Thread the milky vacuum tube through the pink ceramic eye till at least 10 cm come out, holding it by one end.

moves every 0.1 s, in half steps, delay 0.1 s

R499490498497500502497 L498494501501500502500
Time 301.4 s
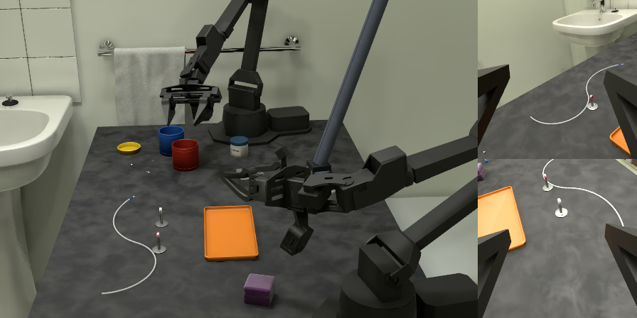C524 R462651635480545413404508526066 L496634523420517558560532573066

R495492493503496508500 L494496502503500498500
R489496488512490521497 L488502508507500493496
R479502480524478535500 L479514515513500484500
R471506472535466551500 L471526525517500476500
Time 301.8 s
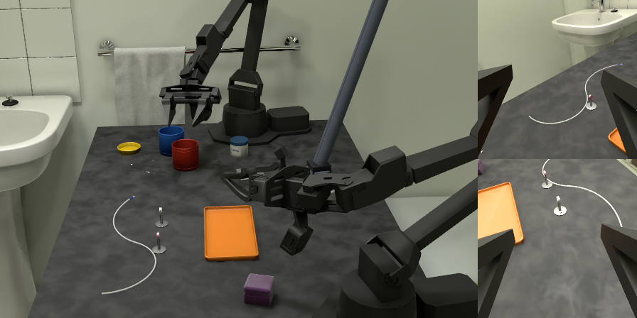C524 R461651634481548415402500522060 L496635523421518558561529574062

R469512466544454560500 L467534530520500469500
R464514466547448565495 L465536534522500465496
R463516465549442564500 L465536537521498464500
R462516463549436561497 L465536537521498464500
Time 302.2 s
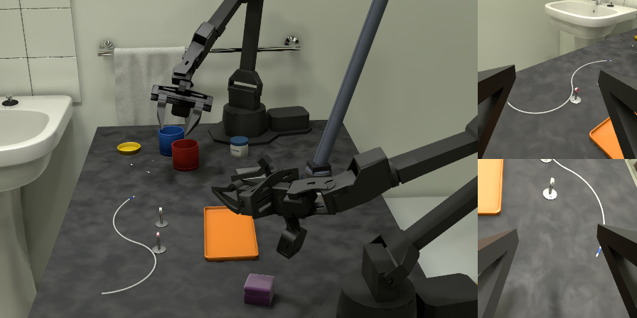C524 R457654631484561422404472499055 L492640527424525560564512576058

R461516464548434559500 L463536538520498462500
R459516465548432555500 L461536539520496462497
R459514465546428553500 L458536538520496462500
R459514462546426549495 L460536537520494462500
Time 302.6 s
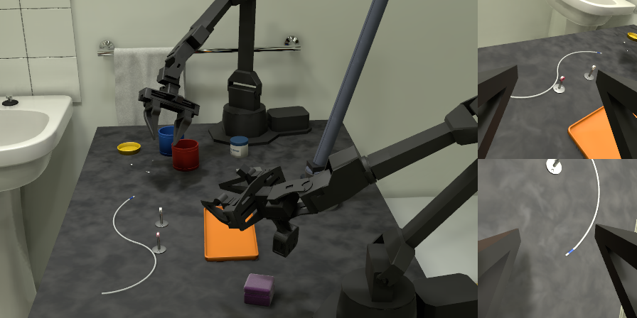C524 R452658626488576436423452457052 L487647532429534562563491577055

R461514464543424545500 L459536536518494463500
R461514464543422541497 L459534536518492463496
R463514465542420536500 L460536537517492464500
R463514465542418532497 L460538537517492464500
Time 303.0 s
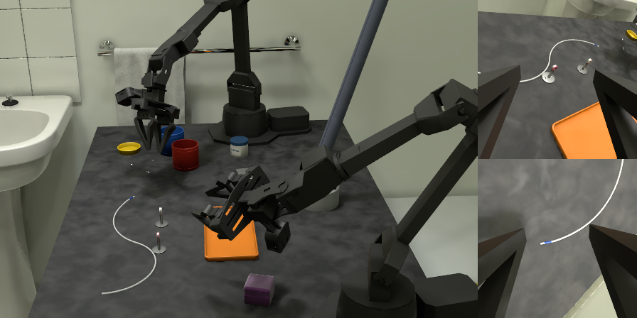C524 R446662622493588452461453421044 L482654538435542563556471578051

R463514465541418528500 L460538537515492463500
R463516467539416524500 L462540536515490463496
R463518467538414520500 L461540534514490464500
R466520468537414515495 L462540533514490464500
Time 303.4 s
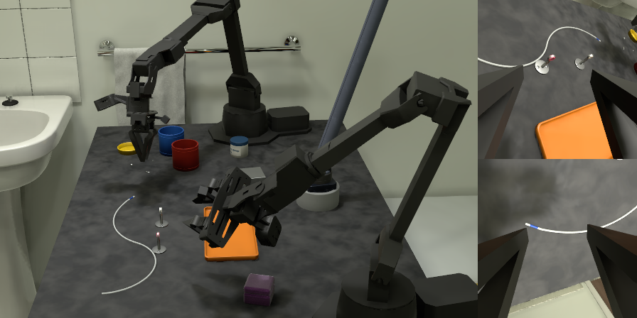C524 R440667617497596473513474404041 L477662543442551564542452577047

R467522469536412509500 L462542533513488462500
R469524473535412505497 L463542535511488463497
R472528478533412502500 L463544535511486463500
R476532480533412499500 L464546532509486464500
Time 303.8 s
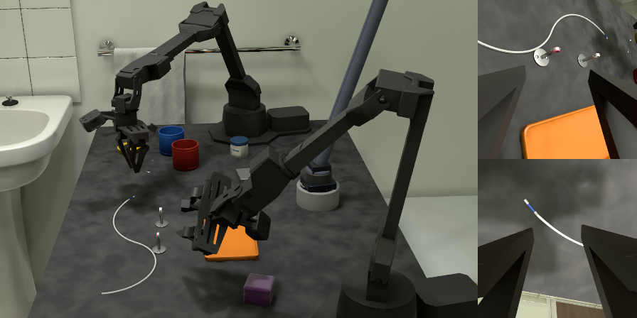C524 R435672613502600493557493418033 L472670548450559563525439576044

R481532484531416496500 L467546530508486465500
R485532486529420492495 L471544528507488468496
R490526490522432490500 L475538524506490474500
R493520493518446490500 L480528521505492479500
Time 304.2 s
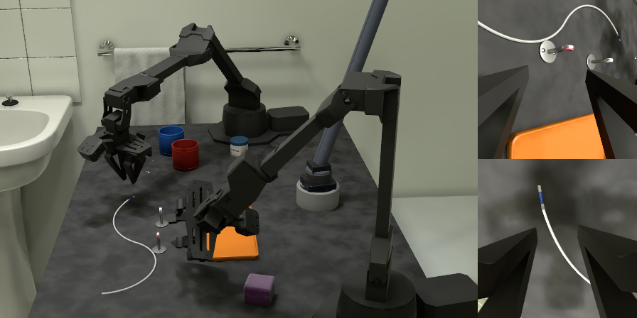C524 R433678612505599510585501447028 L469677551456565562508434574040

R497508495510464493500 L484518516504494485500
R497498495506480498500
R498490494500490500500
hold
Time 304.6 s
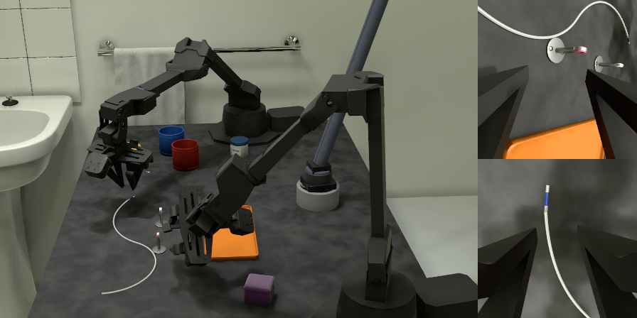C524 R433682612507598519593500464028 L468681552460568562499432574040

hold
R494478495493498505500
R487466492486496507497
R480470492481494508500
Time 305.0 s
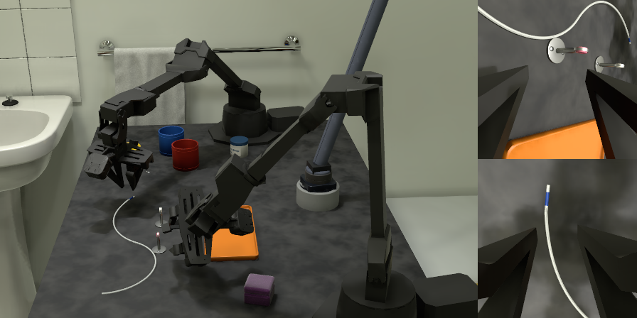C524 R433683612507598519594500466025 L467681552460568562499433574040

R477478492480492509500
R477476492477492509500
R483476490480492509495
R488488494486496505500
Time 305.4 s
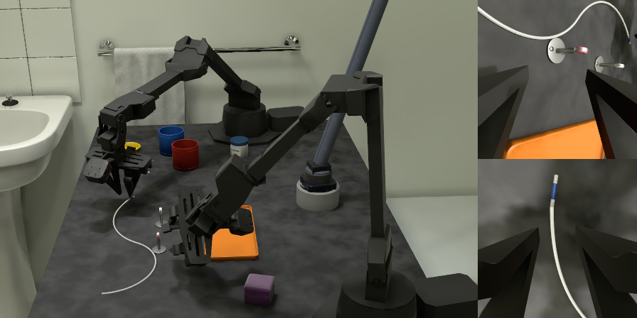C524 R431687612505599514595499470021 L467681552460568562499432574040

R494506499494498502500
R496514501
R497518499498500501500
R497518499
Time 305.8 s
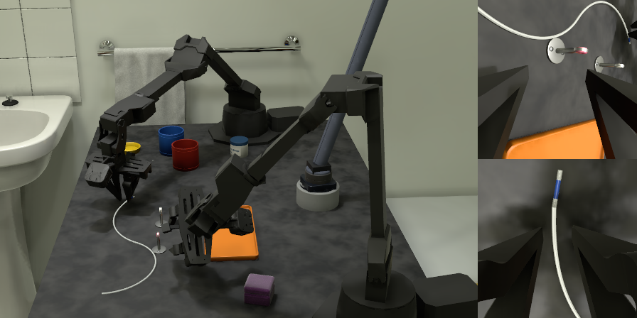C524 R430691612504599512596499471020 L467681553460568562499432574040

R497518499
R497514499
R497514499498502501485
hold
hold
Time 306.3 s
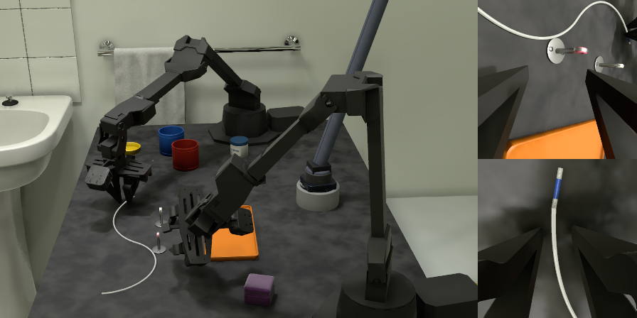C524 R430692612505599512596499471020 L467681553460568562499432574040

hold
hold
hold
R482504505
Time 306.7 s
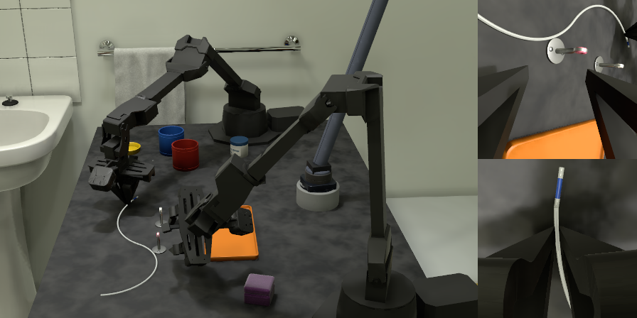C524 R432692611506599512596498472003 L467681553460568562499432574040

R478468503495502506500
R477432501493502507500
R479410498491502508500
R484398494493502507500
R493406483493500505500
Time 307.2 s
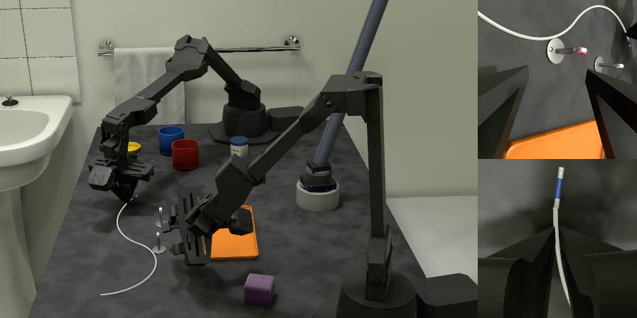C524 R431691612506599513596498472003 L467681553460568562499432574040

R500426478495500503500
R501440477497500502500
R502456479
R501470484
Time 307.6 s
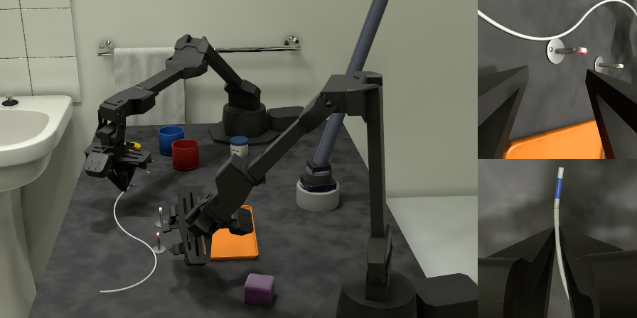C524 R431682610505599513596499471003 L467681553460568562500432574040

hold
hold
hold
hold
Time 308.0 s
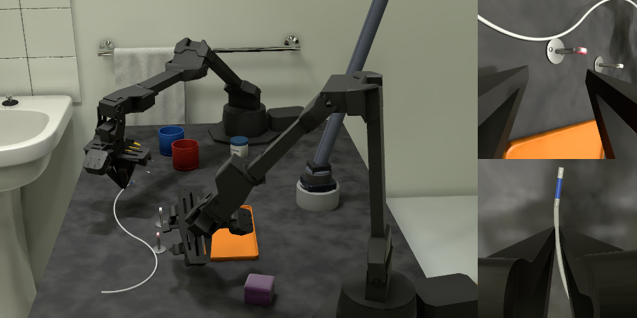C524 R431681609506599513596499471003 L467681553460568562500432574040

R499484481488506501500 L492488506501500504500
R500484468482514498500 L489486505
R502482450472524495500 L487482506499500506500
R501480438467532494500 L487478509500500507500
R503478430464536491500 L486476512
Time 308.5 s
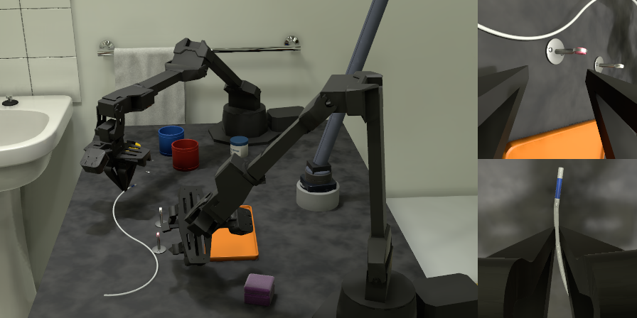C524 R432680606508599506593494464003 L467681553460568561500433574040

R505478426463538489500 L486476515500502507500
R505478423464540486500 L486476515
R505478423463540485500 L486480515
R505478423464540483500 L487480514501502504500
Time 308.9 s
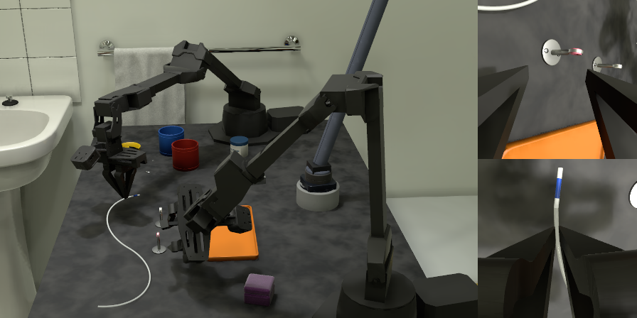C524 R433680595514598487583481448003 L466680554460568561501434575040

R504478424463538482500 L487480514501502504500
R505478426465538481500 L489482515501504504500
R507478425465538478500 L487482516
R507478425466538475500 L487484516502504506500
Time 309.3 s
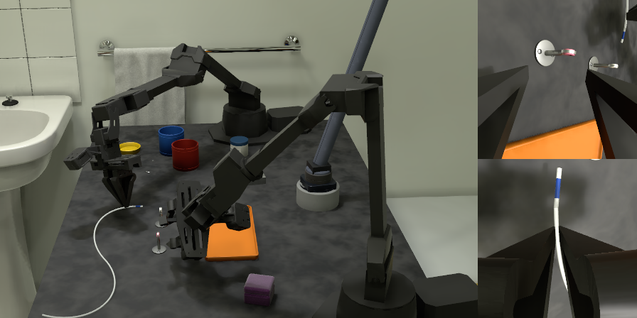C524 R435679584520592466566461436003 L466679555460568561503434575040

R507480425466536475500 L485486517
R508478424466536472500 L487488516
R511480424466534472500 L488490518503502505500
R512480426467534469500 L491492518503502505500
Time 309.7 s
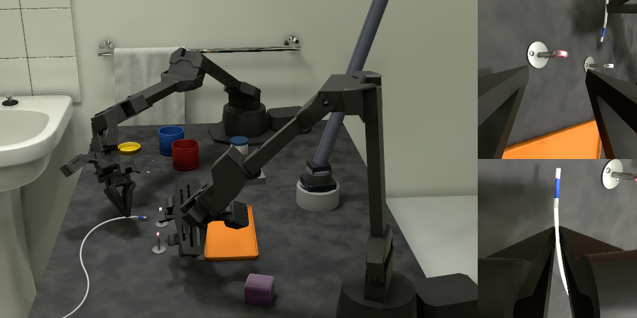C524 R437680574525583450549445432003 L465678557460568562504434575040

R512480426467532469500 L493496517505504504500
R515484431471530469500 L496498515
R516490438474526469500 L496502512504504502500
R517488447479520476500 L497502509
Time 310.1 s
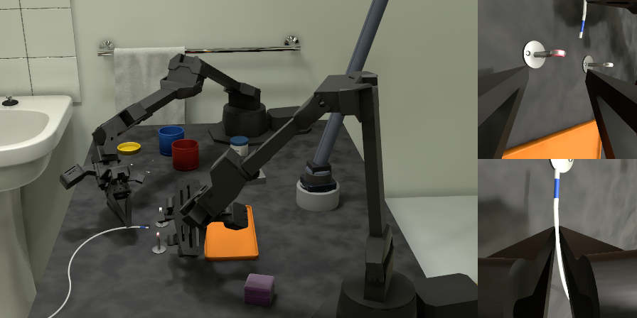C524 R439680565528571435526429435003 L465679558461567563506433574040

R514486457481514484500 L497502507
R510482469
hold
hold
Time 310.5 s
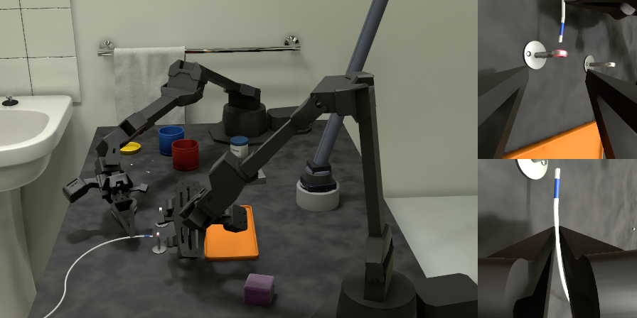C524 R441682560529563428515423438003 L465680559461566564507433574040

hold
hold
R500468490 L500500510501500502496
R499462488491500501500 L500508517499500503492
R499460488 L496518529
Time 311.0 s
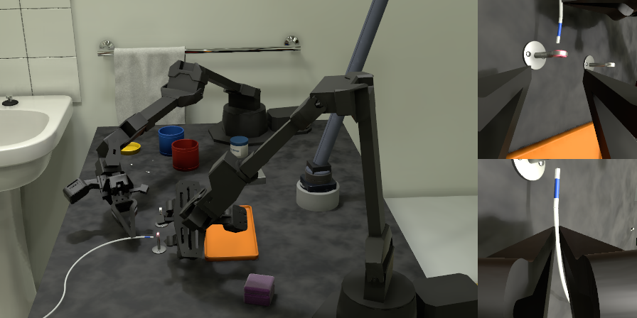C524 R441682559529563428514423438003 L465680559461566564507433574033

R498460489488498501500 L490524538501498504496
R499462491 L483520539502498503500
L479512534
hold
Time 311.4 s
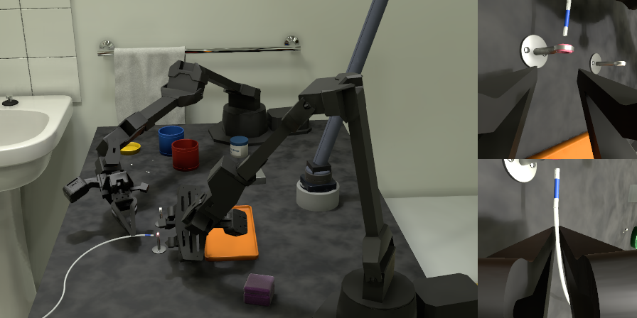C524 R441681559530561427514421440003 L464685564460566563508433574028

L486496515
hold
hold
R502474496497498502500 L488488511500496507500
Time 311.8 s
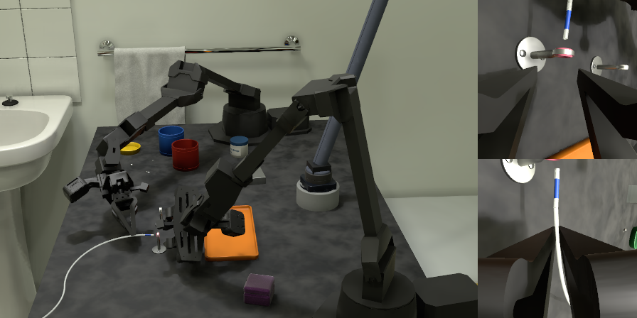C524 R441680558530561427514421440003 L463686565460566564507433574028

R511478498498496501500 L486488512497492509500
R515478497500496500500 L487486514497492509500
R518478495500496500500 L491486511498492508500
R520478494500496500500 L492486510
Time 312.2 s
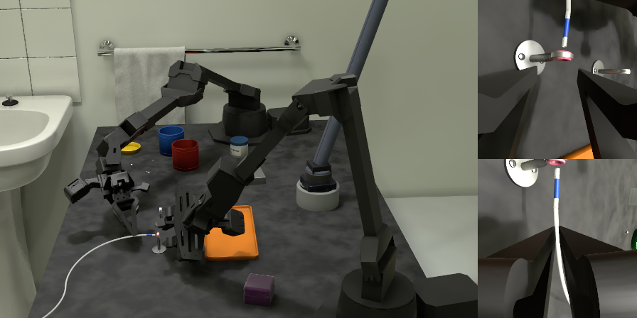C524 R443681559531562428514422439003 L463686566456566561507435576028

R522476492498494501500
R524476493497494499500
R529476492497492499500 L495488503501500502500
R529478492499494498500
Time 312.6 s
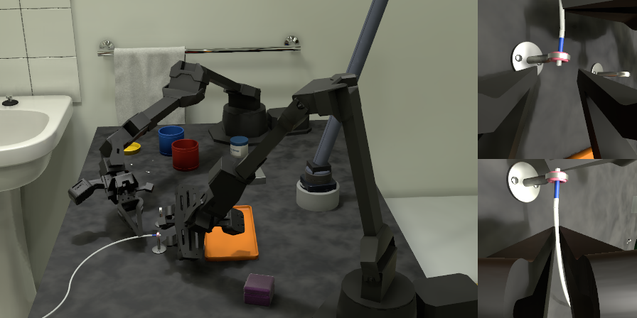C524 R445681559533563430515423438003 L462686566454566560506435576028

R530478494499494498500
R523476494
hold
hold
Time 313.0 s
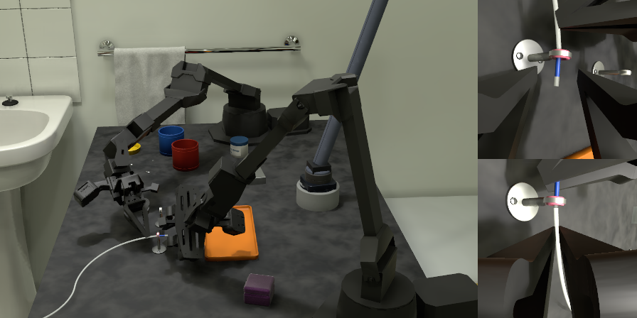C524 R449682558536563431516423438003 L462686566455566560506435576028

hold
R504472495496498501500
hold
L493486505502500503472
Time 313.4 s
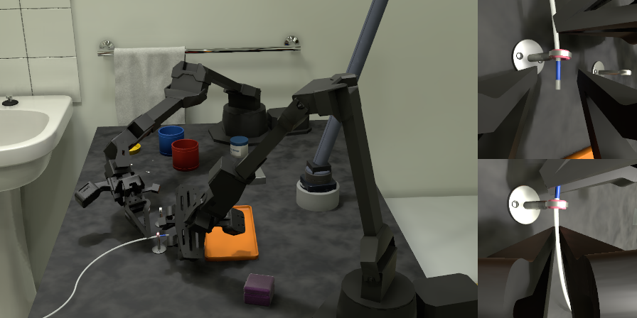C524 R450682559537563432516424437003 L462686566455566560506435576028

hold
hold
hold
hold
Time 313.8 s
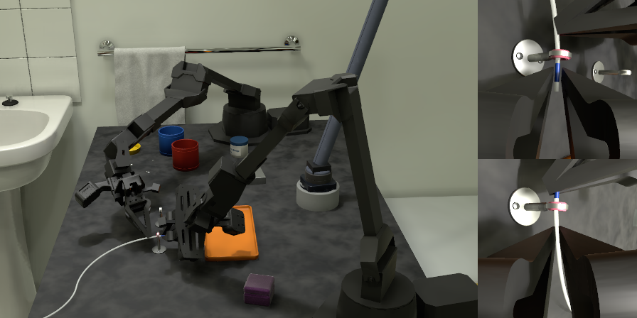C524 R450682559537563432516424437003 L462686566455566560506435576003

hold
R501472494494500502514
hold
hold
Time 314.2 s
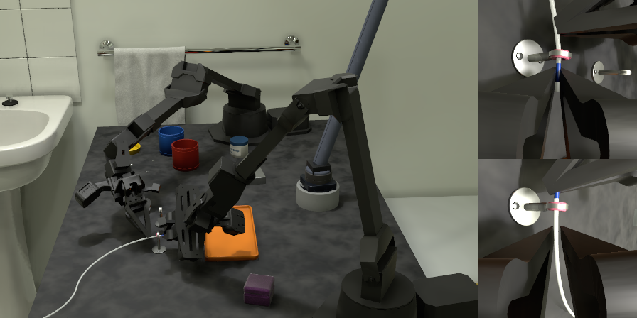C524 R450682559537563432516424437010 L462686566455566560506435576002

hold
R498458497 L496486505
R486426507491500504500 L503486505508504502500
R472390519489500505508 L513488508514508503500
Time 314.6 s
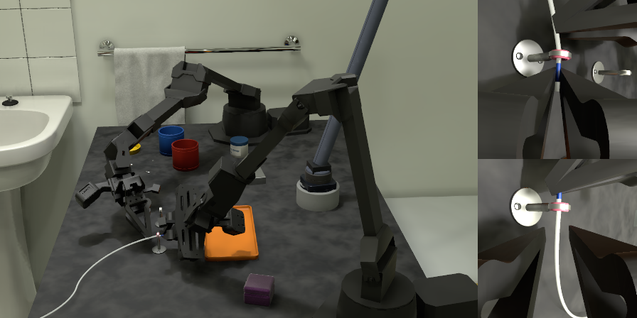C524 R450682559537563432516424437017 L462686566455566560506435576002

R457354537 L525488507521510502500
R447320546486500507511 L536490507519512504500
R448318548 L546486503509514506500
R453332545488502508508 L554482494495518506500
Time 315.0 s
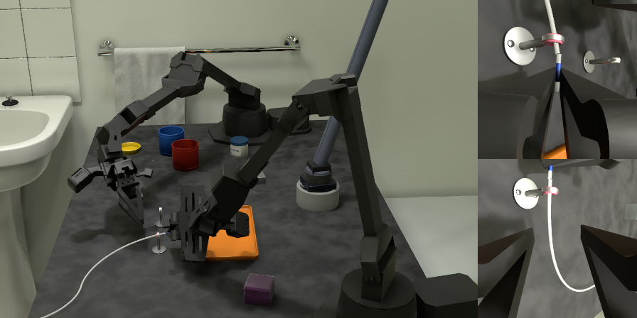C524 R444670565537563432516423438033 L467686567459560568512429570002

R463354538 L570480481483524507500
R472372527488500508500 L584474471476532507500
R481390515 L593478455471536508500
L593480445470538506500
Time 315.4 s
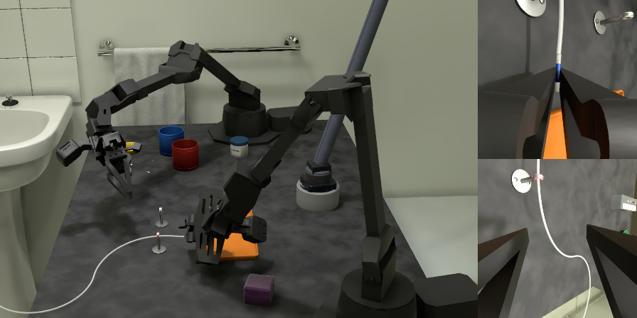C524 R439661570537563432515424437041 L479687563469568566522438575002

L586482438473538507500
L573482437475534505500
L557484446480528506500
L541484457486522505500
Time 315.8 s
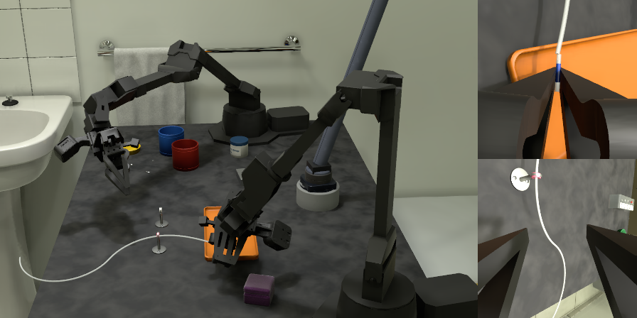C524 R439661570537563432516424437041 L491687555479577560535448578002

L524484471
hold
hold
L499486498501500504500
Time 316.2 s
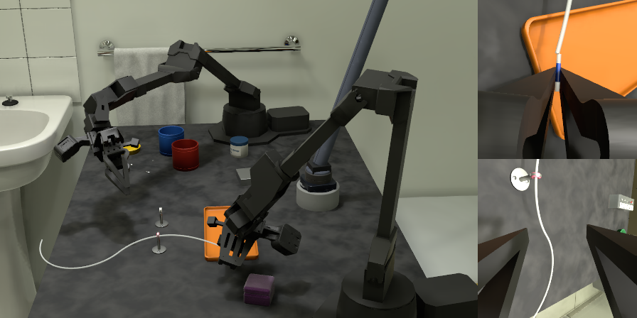C524 R439660570537563432516424437041 L495687551483580558541452578002

hold
hold
L497484502502500503516
hold
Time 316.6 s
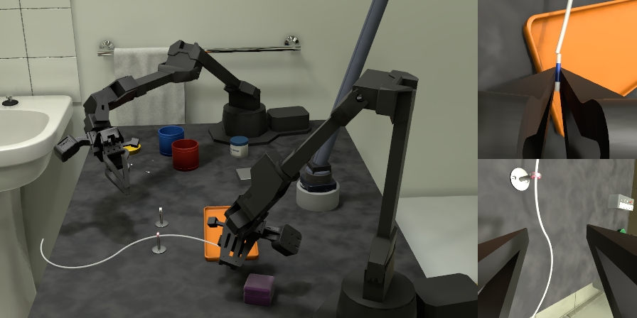C524 R439660570537563432516424437041 L495687550484580557541453578005

L497484502
L495484503503500505500
L496478501
L499462491
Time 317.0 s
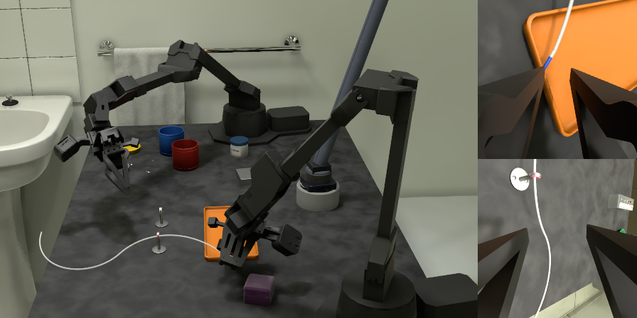C524 R439660570537563432516424437041 L496687550484580557541453578018

L502440479503500505507
L504412463501498504500
L506394452499498506514
L504388449497496507500
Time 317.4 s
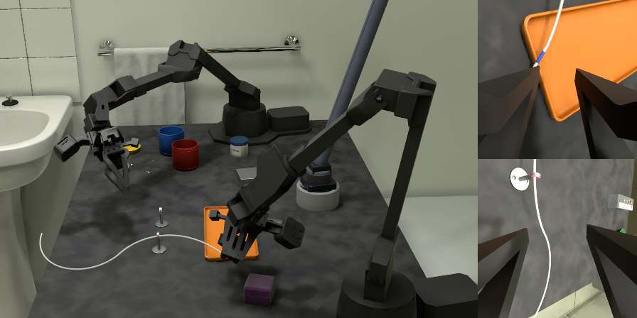C524 R439660570537563432516424438041 L497681547485581557540452578029

L498390455497498509508
L498404465498498508500
L497420475498498508500
hold
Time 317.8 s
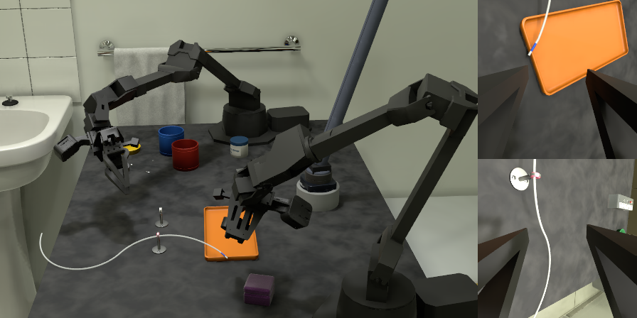C524 R439660570537563432516424438041 L498667540484582555539454580041

L493460493
hold
hold
hold
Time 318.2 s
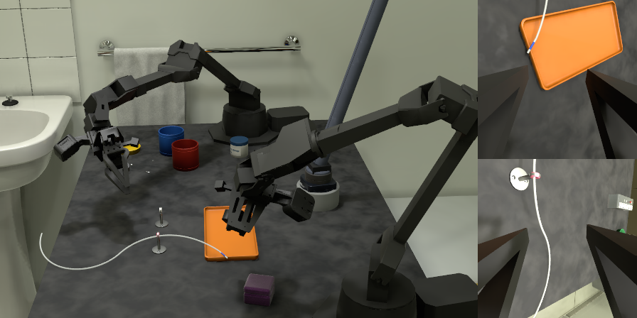C524 R439660570537563432516423438041 L499664539483582554539455580041

hold
hold
hold
hold
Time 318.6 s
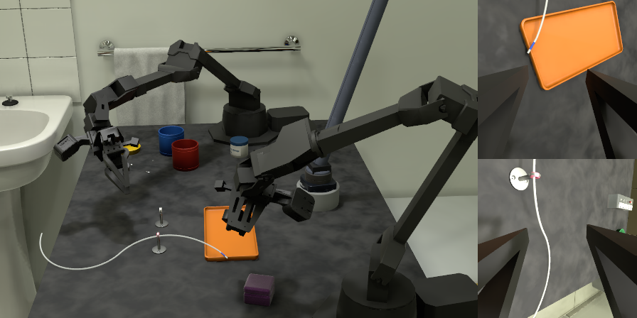C524 R439660570537563432516423438041 L499664539483582554539455580041

hold
hold
hold
hold
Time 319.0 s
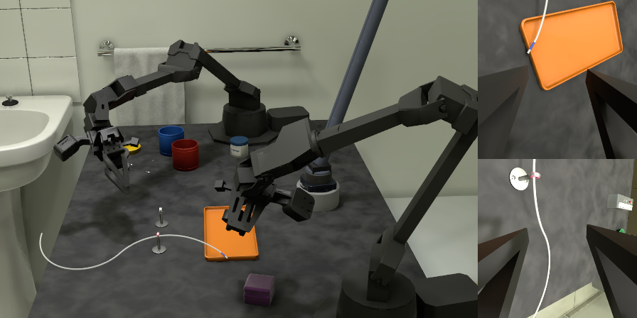C524 R439660570537563432516423438041 L499664539483582554539455580041

done
